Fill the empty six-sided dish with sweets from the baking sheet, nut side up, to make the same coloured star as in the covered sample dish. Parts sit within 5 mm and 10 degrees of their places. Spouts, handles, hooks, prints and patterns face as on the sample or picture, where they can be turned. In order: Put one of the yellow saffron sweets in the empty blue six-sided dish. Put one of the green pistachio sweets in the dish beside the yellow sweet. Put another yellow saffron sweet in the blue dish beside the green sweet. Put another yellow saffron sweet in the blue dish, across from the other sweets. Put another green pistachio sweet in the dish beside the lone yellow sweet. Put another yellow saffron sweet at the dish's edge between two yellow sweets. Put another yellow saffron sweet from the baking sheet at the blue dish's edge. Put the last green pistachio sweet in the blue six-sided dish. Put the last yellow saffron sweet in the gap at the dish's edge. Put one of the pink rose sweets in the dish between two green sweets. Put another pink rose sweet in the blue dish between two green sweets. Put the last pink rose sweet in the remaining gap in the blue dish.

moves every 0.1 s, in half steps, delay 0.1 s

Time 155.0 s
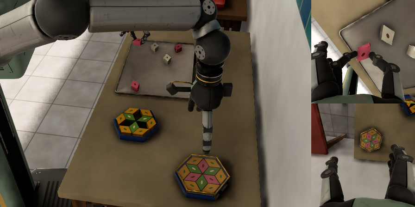C541 R532663416499600499497501600126t500425645i523574647m500574647r477574647e458578403 L481719619498600501580502440027t500524645i523413640m500479647r477412641e417619637

L495482427
L495492408498502501500
L494496398
L495498394e558488470
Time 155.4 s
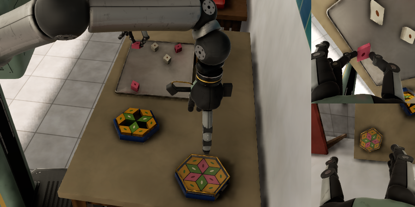C541 R532663416499600499497501600126t500425645i523574647m500574647r477574647e458578403 L480717604498600501579502439027t500524645i523415642m500479647r477412641e421618636

L495498394
L493496394500500500500
L490498393
L493498394500502500500
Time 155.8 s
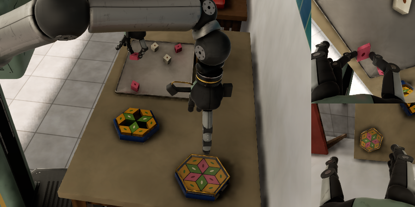C541 R532663416499600499497501600126t500425645i523574647m500574647r477574647e458578403 L479717578498600501579502439027t500524645i523415642m500479647r477412641e436616628

L495498396
L495498394e572496436
L493498396e569498430
L493498394e567500424
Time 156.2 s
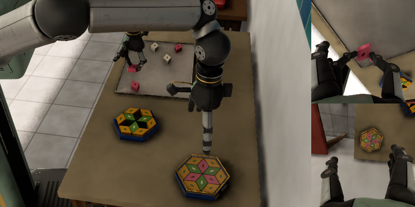C541 R532664416499600499497501600126t500425645i523574647m500574647r477574647e458578403 L479717555498600501579503438027t500524645i523415642m500479647r477412641e451616615

L492498392e565498417
L493498396e560484412
L493498394498502501500e554484405
L495498394e547496405
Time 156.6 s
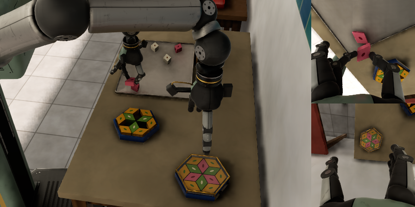C541 R532663416499600499497501600126t500425645i523574647m500574647r477574647e458578402 L478717532498600501578503438027t500524645i523415642m500479647r477412641e465613596

L493498394e541506404
L493498394
L491500397e527496400
L493500394e521484389
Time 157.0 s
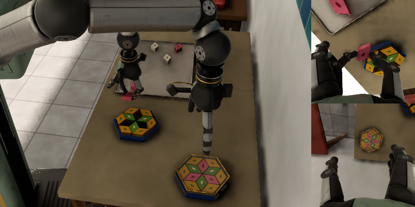C541 R532664416499600499497501600126t500425645i523574647m500574647r477574647e458578402 L476717509497600501578503438027t500524645i523415642m500479647r477412641e473613574

L494498398e513492393
L494498415
L495502433
L495506458
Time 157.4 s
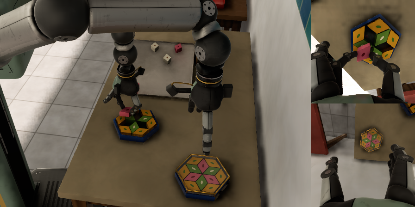C541 R532664416499600500497500600126t500425645i523574647m500574647r477574647e458578402 L476717490497600501578503438027t500524645i523415642m500479647r477412641e475613555

L495508474
L497508490499502498500
L500508500
L499504502
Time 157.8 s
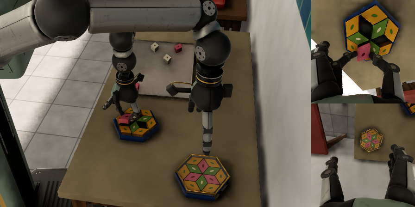C541 R532664416499600499497501600126t500425645i523574647m500574647r477574647e458578402 L476719486498600501578502437027t500524645i523415642m500479647r477412641e475614552

L499502502
hold
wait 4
L497500505
hold
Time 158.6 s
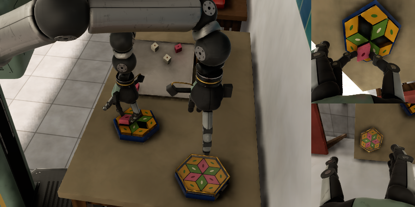C541 R532664416499600499497501600126t500425645i523574647m500574647r477574647e458578402 L476720486498600501578502437027t500524645i523415642m500479647r477412641e475615552

hold
hold
L499502502
L498504501
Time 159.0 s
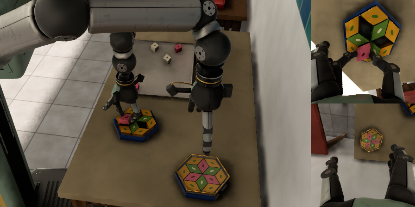C541 R532664416499600499497501600126t500425645i523574647m500574647r477574647e458578402 L476720487498600501578502437027t500524645i523415642m500479647r477412641e475615552

L498506501
L499506502
L497506503
L497508503
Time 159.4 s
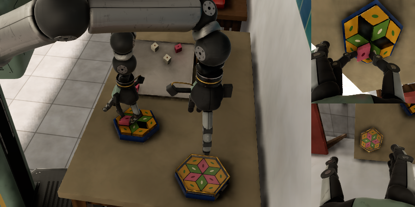C541 R532664416499600499497501600126t500425645i523574647m500574647r477574647e458578402 L476722487498600501578502437027t500524645i523415642m500479647r477412641e475616552

L498510501
L498508501
L499504502
hold
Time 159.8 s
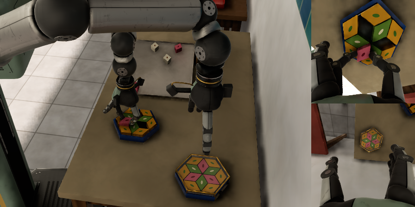C541 R532664416499600499497501600126t500425645i523574647m500574647r477574647e458578402 L476724487498600501578502437027t500524645i523415642m500479647r477412641e475618551

hold
L496498501
Lt500496499m500507498r500496497
L498500501t500499500m500502500r500499499
L499502502t500501500m500499500r500499500
hold
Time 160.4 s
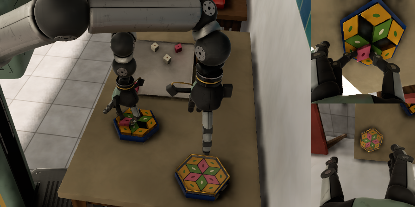C541 R532664416499600499497501600126t500425645i523574647m500574647r477574647e458578402 L476724487498600501578502437028t500524645i523415642m500478647r477414642e475618551

Lt500501500
Lt500502500m500499500
L499496502t500504500i500499499m500497500
L499480502t500509500i500493496m500493499r500495496
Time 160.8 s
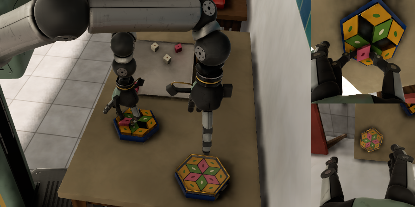C541 R532664416499600499497501600126t500425645i523574647m500574647r477574647e458578402 L476724487498600501578502437031t500525645i523415642m500476647r477412641e475618551

L499464502t500511500i500489493m500490499r500490493
L501462512t500508500i500486491m500493500r500490492
L507470525500502500500t500504500i500490492m500496500r500490492
L517480549i500493494
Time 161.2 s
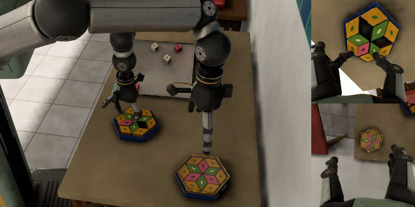C541 R532664416499600500497500600126t500425645i523574647m500574647r477574647e458578402 L476718488498600501578502437049t500534645i523403634m500468647r477403634e475613555

L525488570500502500500i500497497
L532494589500504500500r500498498
L537496602500504500500i500494494e486482582
L541498607500504500500i500496496r500499499
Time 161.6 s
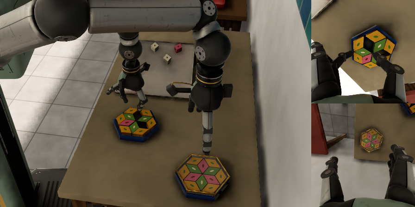C541 R532664416499600500497500600126t500425645i523574647m500574647r477574647e458578402 L481716501498600501576502435050t500535645i523402633m500467647r477399630e474611566

L540498605500506500500
L540498605i500496496
L538500604500504500500i500496496
L538498604500504500500
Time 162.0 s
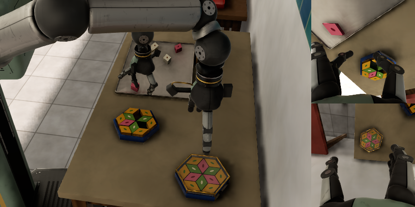C541 R532663416499600499497500600126t500425645i523574647m500574647r477574647e458578402 L491716527498600501574502433050t500535645i523402633m500467647r477398629e467608588

L540498605500504500500
L538498604500504500500i500496496
L538498604502504499500e474494544
L539498601502504499500e478490533
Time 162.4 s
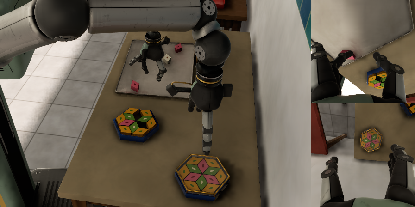C541 R532664416499600499497501600126t500425645i523574647m500574647r477574647e458578402 L500716550498600500571502430050t500535645i523402633m500467647r477398629e460607601

L539498599500504500500
L537498602500504500500i500496496e481516532
L540498603502504499500e483520529
L538500604502506499500
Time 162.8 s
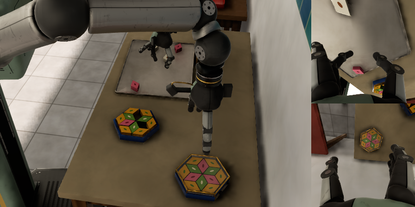C541 R532663416499600499497501600126t500425645i523574647m500574647r477574647e458578402 L509716572497600501569502428050t500535645i523402634m500467647r477398629e455609609

L537498602e491518515
L540496603499504498500i500496496e496520509
L538498604500504500500e504518499
L537498600502504499500
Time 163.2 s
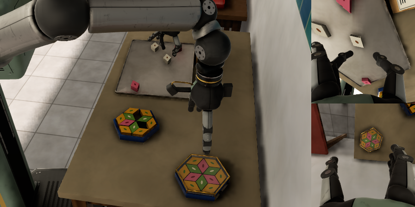C541 R532663416499600499497501600126t500425645i523574647m500574647r477574647e458578402 L518716594498600500567502425050t500535645i523403634m500467647r477398629e454612611

L538498598502504499500
L532500583501504498500i500496497e523530471
L525506562501504498500e522536474
L514516544e522534474
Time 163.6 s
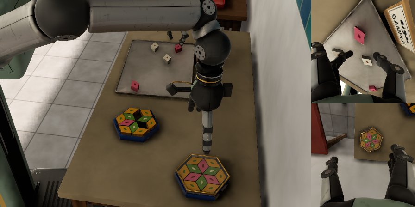C541 R532663416499600499497501600126t500425645i523574647m500574647r477574647e458578402 L525717614498600501564502423050t500535645i523402634m500467647r477398629e458617608

Re506506509 L509522527i500496496e520530472
L503524510
L499520502i500496497
L498510499500500500500
